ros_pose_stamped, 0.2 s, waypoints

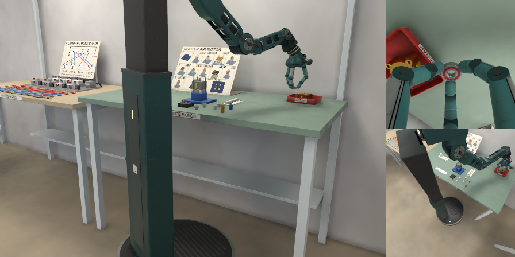R 657 1 945, 0 0 -100, -81 59 0, 27, tips 0 -20 152, 19 11 152, -20 11 153. Base. Camera -573 -1154 1166, 48 84 -26, 87 -49 0
pose: {position: {x: 0.6565, y: 0.0012, z: 0.9449}, orientation: {x: -0.455, y: 0.890, z: 0.001, w: 0.001}}
gripper: {position: 0.0269}
thumb: {thumb_x: 0.0000, thumb_y: -0.0201, thumb_z: 0.1522}
index: {index_x: 0.0194, index_y: 0.0112, index_z: 0.1521}
middle: {middle_x: -0.0197, middle_y: 0.0114, middle_z: 0.1526}
base: {forward: 0.0000, left: 0.0000, turn_left: 0.000}

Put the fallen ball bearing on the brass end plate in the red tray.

pose: {position: {x: 0.6559, y: 0.0010, z: 0.9454}, orientation: {x: -0.455, y: 0.890, z: 0.001, w: 0.002}}
gripper: {position: 0.0118}
thumb: {thumb_x: 0.0010, thumb_y: -0.0121, thumb_z: 0.1493}
index: {index_x: 0.0078, index_y: 0.0037, index_z: 0.1461}
middle: {middle_x: -0.0086, middle_y: 0.0093, middle_z: 0.1484}
base: {forward: 0.0507, left: 0.0003, turn_left: 0.015}
